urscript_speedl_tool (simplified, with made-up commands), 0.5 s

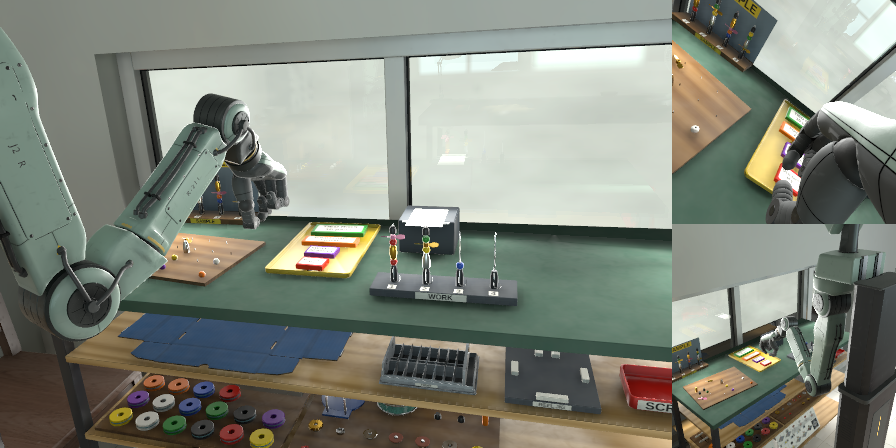R -167 341 1022, 2 100 5, 29 -5 96, 6, tips 22 38 128, 24 74 131, 8 52 90, -14 48 79. Base. Camera 466, -2 32 95, 100 6 0

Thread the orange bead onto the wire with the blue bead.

speedl(in_tool([0.212, -0.013, 0.098, 0.00, 0.00, 0.00]), a=5)
rq_move(242)
set_thumb([0.000, 0.000, 0.000])
set_index([0.000, 0.000, 0.000])
set_middle([0.000, 0.000, 0.000])
set_ring([0.000, 0.000, 0.000])
set_base([0.000, 0.000, 0.000])
